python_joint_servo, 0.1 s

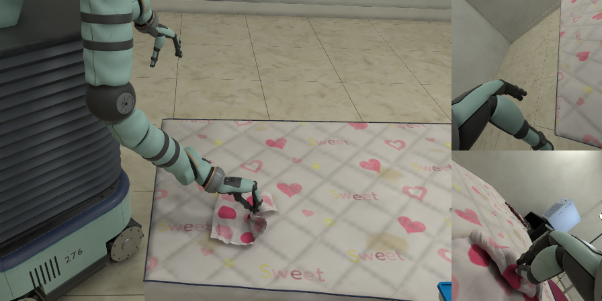R joints 12 9 5 58 -77 -54 150, 359 -457 45, 25 -42 -87, 45 -74 49, 0, tips 13 29 104, 18 38 104, 3 37 105. L joints 38 8 -47 105 10 -103 89, 466 -19 252, 0 0 -100, -100 0 0, 81, tips 13 10 103, 18 -89 104, 3 -89 105. Torso joints 16. Camera -312 -911 812, 62 51 -60, 67 -74 5
right.servo_j([0.204, 0.155, 0.088, 1.015, -1.346, -0.944, 2.622])
right.gripper.move(0.000)
right.move_thumb(0.013, 0.029, 0.104)
right.move_index(0.018, 0.038, 0.104)
right.move_middle(0.003, 0.037, 0.105)
left.servo_j([0.657, 0.134, -0.828, 1.836, 0.172, -1.803, 1.555])
left.gripper.move(0.081)
left.move_thumb(0.013, 0.010, 0.103)
left.move_index(0.018, -0.089, 0.104)
left.move_middle(0.003, -0.089, 0.105)
torso.move(0.016)

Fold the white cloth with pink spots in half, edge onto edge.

right.servo_j([0.220, 0.124, 0.050, 0.917, -1.453, -1.066, 2.810])
right.move_thumb(0.016, 0.053, 0.093)
right.move_index(0.014, 0.021, 0.095)
right.move_middle(0.004, 0.030, 0.100)
